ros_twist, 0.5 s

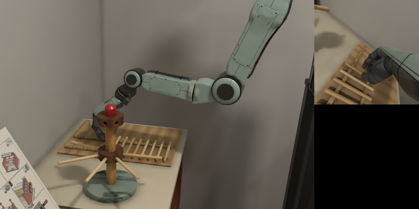R 647 -60 59, -7 0 -100, 100 0 -7, 15, tips 20 39 148, 31 73 150, 8 73 150, -14 49 80. Camera 246 1213 712, 15 -92 -36, -98 -17 3

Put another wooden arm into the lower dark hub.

twist: {linear: {x: -0.002, y: 0.002, z: -0.056}, angular: {x: 0.00, y: 0.00, z: 0.00}}
gripper: {position: 0.014}
thumb: {thumb_x: 0.000, thumb_y: 0.000, thumb_z: 0.000}
index: {index_x: 0.000, index_y: 0.000, index_z: 0.000}
middle: {middle_x: 0.000, middle_y: 0.000, middle_z: 0.000}
ring: {ring_x: 0.000, ring_y: 0.000, ring_z: 0.000}
